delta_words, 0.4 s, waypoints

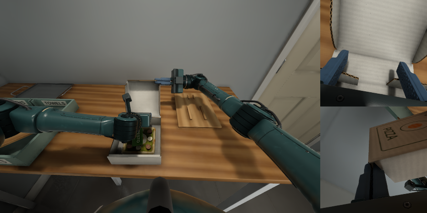R -14 265 502, -99 -9 -10, -1 80 -60, 2. L -92 376 387, 2 56 83, 100 0 -3, 81. Base. Head 0 40. Camera 1330, 0 64 77, 100 0 0

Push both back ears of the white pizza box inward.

R up 8 near 10 tipaway 5 close 2 L right 1 down 6 near 3 tipnear 1 open 1 B500500500
